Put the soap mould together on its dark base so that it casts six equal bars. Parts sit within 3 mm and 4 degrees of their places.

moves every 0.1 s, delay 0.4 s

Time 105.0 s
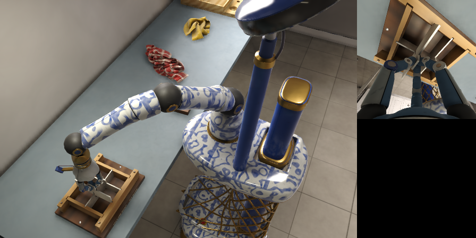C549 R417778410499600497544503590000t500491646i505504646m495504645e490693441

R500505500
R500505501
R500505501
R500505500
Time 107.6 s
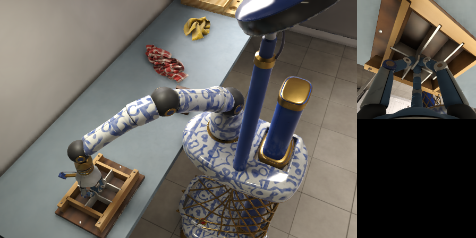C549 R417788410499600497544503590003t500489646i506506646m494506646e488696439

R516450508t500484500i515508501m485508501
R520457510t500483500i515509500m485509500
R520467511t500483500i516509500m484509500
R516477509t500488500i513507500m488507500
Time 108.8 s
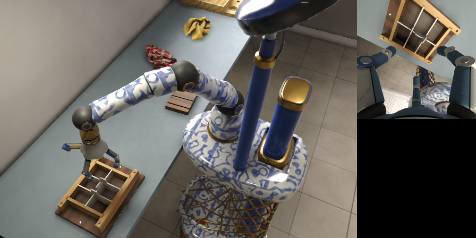C549 R428753416499600497544503590095t500444646i548528647m452527647e503676447

hold
hold
hold
hold
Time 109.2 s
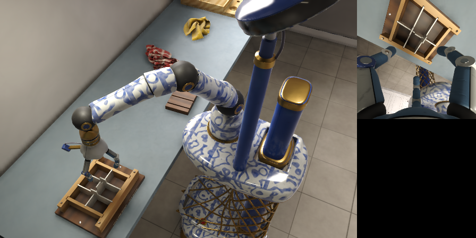C549 R428753416499600497544503590095t500444646i548528647m452528647e503676447

hold
hold
hold
hold
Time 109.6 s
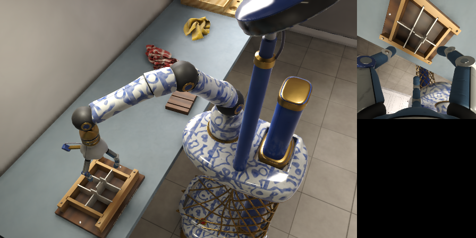C549 R428753416499600497544503590095t500444646i548528647m452528647e503676447

done
